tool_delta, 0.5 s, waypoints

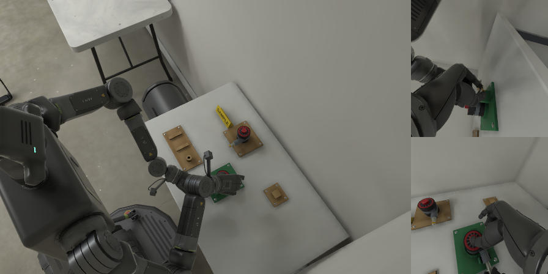R 74 1210 479, 6 85 52, 99 2 -15, 34, tips 15 13 124, 15 80 125, 6 44 74, -10 40 66, -21 39 59. L -18 1256 427, 69 71 14, -52 34 78, 1, tips 16 -33 124, 16 -53 126, 6 -45 63, -10 -43 56, -22 -42 51. Base. Camera 1303, -2 88 47, 100 2 0

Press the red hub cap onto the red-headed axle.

R491502512497498499485t490508499i500500500m500500500r500500500l501500499 L483504514500500500499t502485496i502518493m500500500r500500500l500500500 B500500500
